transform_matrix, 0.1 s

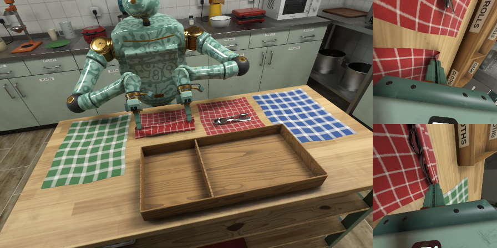R 485 -117 42, 63 0 -78, 78 -3 63, 2. L 492 116 43, 63 -2 -78, 78 -3 63, 2. Base. Camera 1206 -14 606, -76 12 -63, 21 98 -6
right matrix: 0.023 0.778 0.628 0.485 0.999 -0.034 0.004 -0.117 0.025 0.628 -0.778 0.042; gripper: 0.002
left matrix: 0.035 0.779 0.626 0.492 0.999 -0.032 -0.016 0.116 0.008 0.626 -0.780 0.043; gripper: 0.002
base: 0.000 0.000 0.000

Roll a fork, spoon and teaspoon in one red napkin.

right matrix: 0.022 0.737 0.675 0.479 0.999 -0.033 0.004 -0.117 0.025 0.675 -0.737 0.035; gripper: 0.005
left matrix: 0.034 0.740 0.671 0.485 0.999 -0.035 -0.013 0.115 0.014 0.671 -0.741 0.036; gripper: 0.004
